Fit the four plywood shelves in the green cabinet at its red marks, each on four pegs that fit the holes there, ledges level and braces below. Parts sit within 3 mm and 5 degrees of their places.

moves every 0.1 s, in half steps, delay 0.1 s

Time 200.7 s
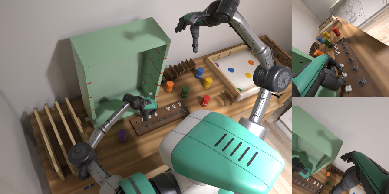C554 R552642424500600500453501588096t515488623i521606624m504606625r487607622l472604602e629648390 L533771417504600501415504448009t515470624i515435626m506456574r490460566l478461560e464723335

hold
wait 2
L503500499
hold
hold
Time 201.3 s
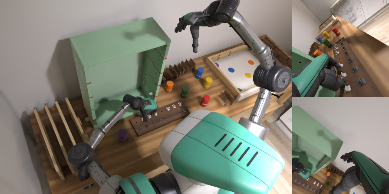C554 R552642424500600500453501588096t515488623i521606624m504606625r487607622l472604602e629648390 L533772416504600501415504448009t515470624i515435626m506456574r490460566l478461560e464724335

hold
Lt500496500i500506499
hold
Lt500496500i501506500
Lt500496500i501504500
Li500500501
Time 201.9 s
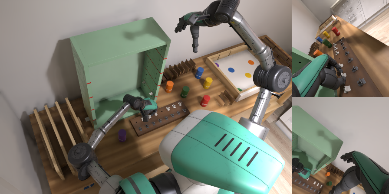C554 R552642424500600500453501588096t515488623i521606624m504606625r487607622l472604602e629648390 L533772416504600501415504448003t515467624i516441625m506456574r490460566l478461560e464724335

Lt500499499i500502499
Lt500497499i500505498m500500498r500499498l501500498
Lt500498499m500500497r500500497
Lt500496499i500505499m500500497l501500497
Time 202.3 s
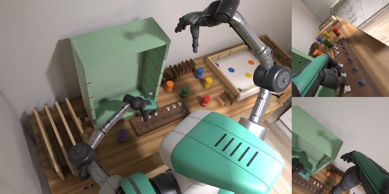C554 R552642424500600500453501588096t515488623i521606624m504606625r487607622l472604602e629648390 L533772416504600501415504448002t515466624i516442625m506456574r490460566l479461559e464724335

Li501505499m500500497r500500497
Lm500500497l500499498
Lr500499498
hold
L500498500
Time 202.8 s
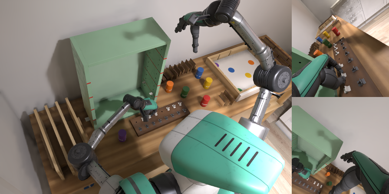C554 R553642424500600500453501588096t515488623i521606624m504606625r487607622l472604602e629648390 L533772417504600501415504448002t515466624i516442626m506456569r490459561l479460556e464724335

hold
L500494500
L500492500
L500492500
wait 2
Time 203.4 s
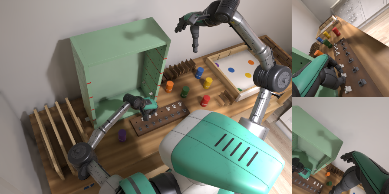C554 R552642424500600500453501588096t515488623i521606624m504606625r487607622l472604602e629648390 L533771417504600501415504448002t515466624i516442626m506456569r490459561l479460556e464723336

hold
L498486499
L499468497
L499446497
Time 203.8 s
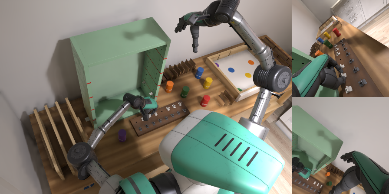C554 R552642424500600500453501588096t515488623i521606624m504606625r487607622l472604602e629648390 L533769417504600501415504448002t515466624i516442625m506456569r490459561l479460556e464723336

L499434497502500501500
L496446495508508510500
L492466494513516520500
L491480496517518525500t501495499m500500499l500500499
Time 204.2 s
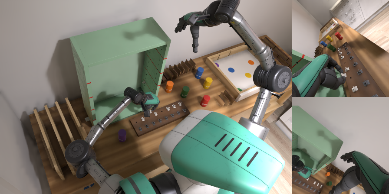C554 R552642424500600500453501588096t515488623i521606624m504606625r487607622l472604602e629648390 L532757416499600505413502451002t515466624i516442625m506456569r490459561l479460556e462718336

L489486498518520527500e495472504
L489490498518520527500e496472502
L490492501518518527500
L491492503517518528500
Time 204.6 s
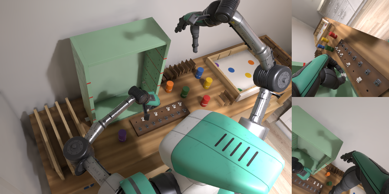C554 R552642424500600500453501588096t515488623i521606624m504606625r487607622l472604602e629648390 L529754416481596520407489464002t515466624i516442626m506456568r490459561l478460555e461712337

L491494503517518528500
L489496505517518528500
L487496506517518528500
L487496508517520525500
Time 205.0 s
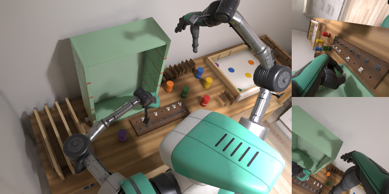C554 R552642424500600500453501588096t515488623i521606624m504606625r487607622l472604602e629648390 L526753418465587535407474474002t515466624i516442626m506456568r490459561l478460555e462708338

L487496508517520525500
L487498508517518528500
L487498508517518528500
L489498509517518528500
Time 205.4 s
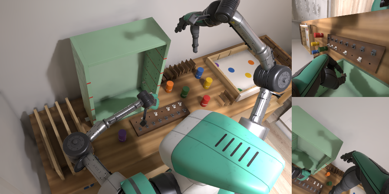C554 R552642424500600500453501588096t515488623i521606624m504606625r487607622l472604602e629648390 L523752421455573552411457483002t515466624i516442626m506456568r490459561l478460555e462706338

L486500510517518528500
L485500512516518527500
L485498512515518529500e499484502
L485498512516518530500e499482502
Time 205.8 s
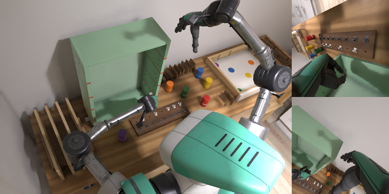C554 R552642424500600500453501588096t515488623i521606624m504606625r487607622l472604602e629648390 L519751424450556566420441489002t515466624i516442626m506456568r490459561l478460555e461704338

L487500513517518528500
L486498514516518527500
L487498513515518529500
L485498512515518529500
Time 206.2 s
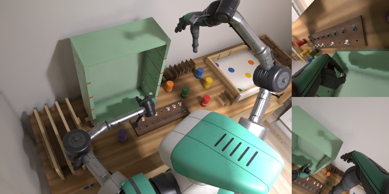C554 R552642424500600500453501588096t515488623i521606624m504606625r487607622l472604602e629648390 L516750427450536579433426491002t515466624i516442626m506456568r490459561l478460555e461701338

L487498513516518527500
L486498514517518528500
L486498514516518530500
L487498513515516529500
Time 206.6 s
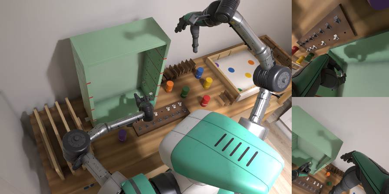C554 R552642424500600500453501588096t515488623i521606624m504606625r487607622l472604602e629648390 L513749431456516588449414490002t515466624i516442626m506456568r490459561l478460555e461700337

L487496513515516529500
L487496513515518529500
L487496513515518529500
L487496513515518529500
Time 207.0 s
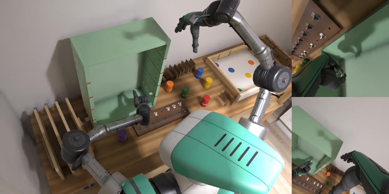C554 R553642424500600500453501588096t515488623i521606624m504606625r487607622l472604602e629648390 L511747434467497594468407486002t515466624i516442626m506456568r490459561l478460555e460700337

L487494513515518529500
L488494511515516532500e498492496
L488494511515516532500
L490492512515516529500
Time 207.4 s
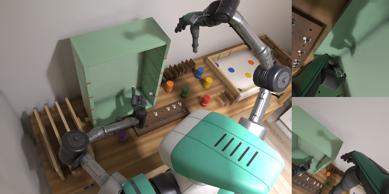C554 R552642424500600500453501588096t515488623i521606624m504606625r487607622l472604602e629648390 L509745437482480596487403478002t515466624i516442626m506456568r490459561l478460555e459699336

L488492511515516529500
L491490511513518530500
L491492511513518530500
L491490511513516530500
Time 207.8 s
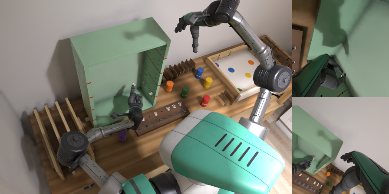C554 R552642424500600500453501588096t515488623i521606624m504606625r487607622l472604602e629648390 L507743439500468595505405468002t515466624i516442626m506456568r490459561l478460555e458698334

L492492509513516530500
L492490509513516530500
L492490509513516530500
L494488508513516530500
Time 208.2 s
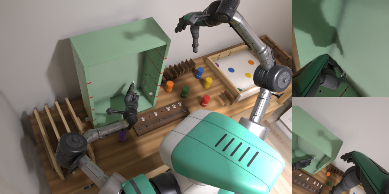C554 R552642424500600500453501588096t515488623i521606624m504606625r487607622l472604602e629648390 L506741441520461590522412457002t515466624i516442626m506456568r490459561l478460555e457698333

L494488508513514530500e498490499
L494486508515514532500
L494488508512516532500
L496486509512514532500
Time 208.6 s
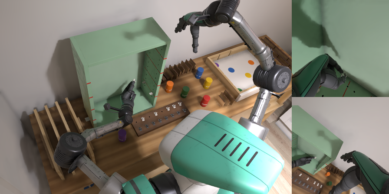C554 R553642424500600500453501588096t515488623i521606624m504606625r487607622l472604602e629648390 L506739443540460582536424446002t515466624i516442626m506456568r490459561l478460555e457697333

L497486508512514532500
L500486507512514532500
L500486507512514532500e494508491
L501486510512514532500e494508491
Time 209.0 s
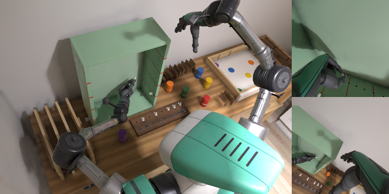C554 R552642424500600500453500588096t515488623i521606624m504606625r487607622l472604602e629648390 L506736445558465574546440435002t515466624i516442626m506456568r490459561l478460555e456695332

L499486509512512532500
L503486509511512534500
L505486511511512534500
L505486511511512534500
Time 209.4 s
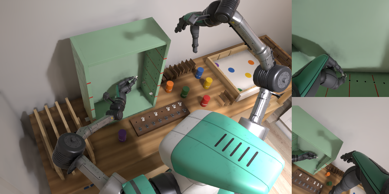C554 R552642424500600500453501588096t515488623i521606624m504606625r487607622l472604602e629648390 L507733446572475565552459426002t515466624i516442626m506456568r490459561l478460555e456695332

L507486512511512534500e502498504
L506486513511512534500t502495499i500504499e500504500
L507488514511510531500
L507488514509508530500
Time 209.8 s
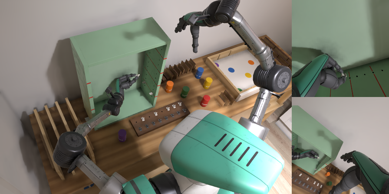C554 R552642424500600500453501588096t515488623i521606624m504606625r487607622l472604602e629648390 L509731449582490556553479418002t516466624i516442626m506456568r490459561l478460555e457695332

L513490516508508527500
L520492520508508520500
L525494524504506512500
L524498521
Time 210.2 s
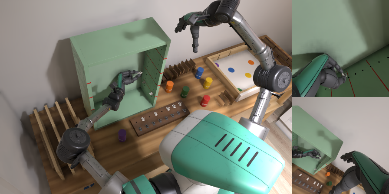C554 R552642424500600500453501588096t515488623i521606624m504606625r487607622l472604602e629648390 L512730453586501551550493414002t517466624i516442626m506456568r490459561l478460555e459693336

L519498515499500497500
L510500507t499496499
L504500501
hold
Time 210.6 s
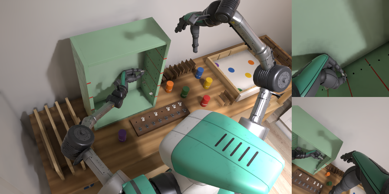C554 R553642424500600500453501588096t515488623i521606624m504606625r487607622l472604602e629648390 L516730456587501550550493414002t516466624i516442626m506456568r490459561l478460555e462694339

hold
L502500501508498503500
L506498502516498505500
L507500500
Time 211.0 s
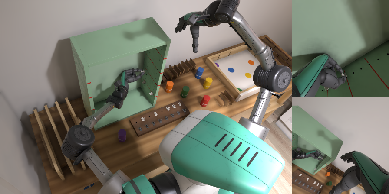C554 R552642424500600500453501588096t515488623i521606624m504606625r487607622l472604602e629648390 L516730456586500551551497414002t516466624i516442626m506456568r490459561l478460555e462695339

L506498502504498501500
L504498501
L503500499500500500500
hold
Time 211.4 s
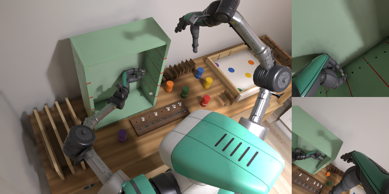C554 R552642424500600500453501588096t515488623i521606624m504606625r487607622l472604602e629648390 L517730456586499552552500414002t516466624i516442626m506456568r490459561l478460555e463696340

hold
L502500501
L503500502498500499500
L503500502
L502500504
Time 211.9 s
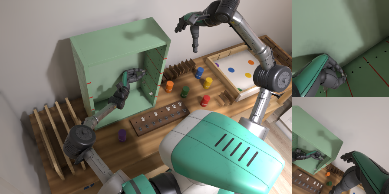C554 R552642424500600500453501588096t515488623i521606624m504606625r487607622l472604602e629648390 L517730456586500551551500414002t516466624i516442626m506456568r490459561l478460555e463696340

hold
L500502500
hold
L501498498
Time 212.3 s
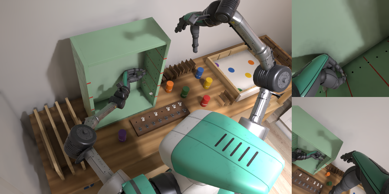C554 R552642424500600500453501588096t515488623i521606624m504606625r487607622l472604602e629648390 L518730457586499551551499414002t516466624i516442626m506456568r490459561l478460555e464696341

hold
L500498500
hold
L502500501
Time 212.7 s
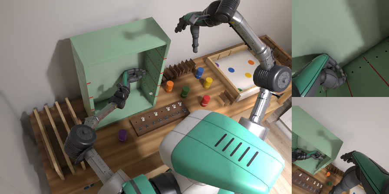C554 R552642424500600500453501588096t515488623i521606624m504606625r487607622l472604602e629648390 L518730457586500551551499414002t516466624i516442626m506456568r490459561l478460555e464696341

hold
hold
hold
L497500498
L495500497
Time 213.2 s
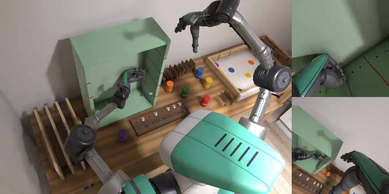C554 R552642424500600500453501588096t515488623i521606624m504606625r487607622l472604602e629648390 L518730457586500551551499414002t516466624i516442626m506456568r490459561l478460555e464696341

L498498496
L501496496
L499496497t499496499
hold
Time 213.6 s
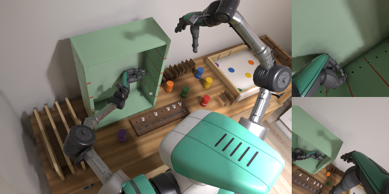C554 R552642424500600500453501588096t515488623i521606624m504606625r487607622l472604602e629648390 L517730456586500551551499414002t516466624i516442626m506456568r490459561l478460555e463696340

hold
L503500502499502497500
L505500503498502496500
L503502502497500498500
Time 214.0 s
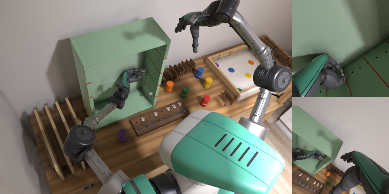C554 R552642424500600500453501588096t515488623i521606624m504606625r487607622l472604602e629648390 L518730456586499551551498414002t515466624i516442626m506456568r490459561l478460555e463696340

L501500503
L502500501
hold
hold
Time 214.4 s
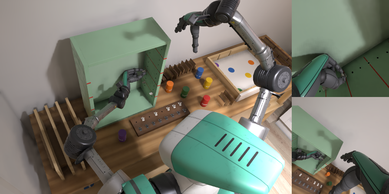C554 R552642424500600500453501588096t515488623i521606624m504606625r487607622l472604602e629648390 L518730457586499551551497414002t515466624i516442626m506456568r490459561l478460555e464696341

hold
hold
L502498501
hold
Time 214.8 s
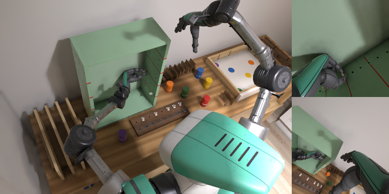C554 R552642424500600500453501588096t515488623i521606624m504606625r487607622l472604602e629648390 L518730457586499551551497414002t515466624i516442626m506456568r490459561l478460555e464697341

hold
L503500499
hold
hold
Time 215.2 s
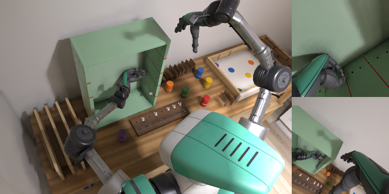C554 R552642424500600500453501588096t515488623i521606624m504606625r487607622l472604602e629648390 L518730457586499551551497414002t515466624i516442626m506456568r490459561l478460555e464696341

L498500499
L497500498
L496498495
L497496493
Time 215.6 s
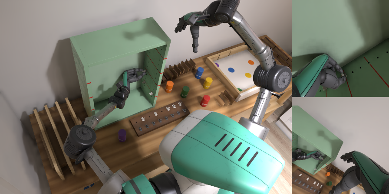C554 R553642424500600500453501588096t515488623i521606624m504606625r487607622l472604602e629648390 L518730456586499551551497414002t515466624i516442626m506456568r490459561l478460555e463697340

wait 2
L500498500
hold
Lt502495499
hold
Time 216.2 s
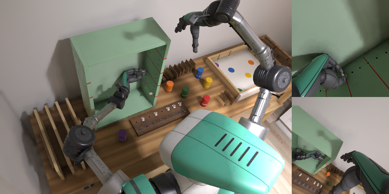C554 R552642424500600500453501588096t515488623i521606624m504606625r487607622l472604602e629648390 L517730456586499551551497414002t515466624i516442626m506456568r490459561l478460555e463696340

L502500501498500499500
L503502502496500495500
L504502505494500494500t500496499
hold
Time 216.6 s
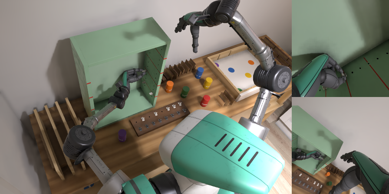C554 R552642424500600500453501588096t515488623i521606624m504606625r487607622l472604602e629648390 L518730456586498551551494414002t516466625i516442626m506456568r490459561l478460555e463696340

L502500501e503494502
L501500498e503492502
hold
L502498501
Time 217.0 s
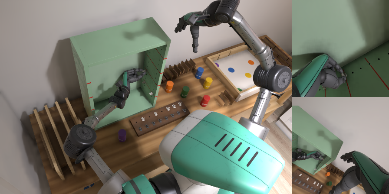C554 R552642424500600500453501588096t515488623i521606624m504606625r487607622l472604602e629648390 L518730457586498551551493414002t516466625i516442626m506456568r490459561l478460555e464696340

hold
hold
L500500500
hold
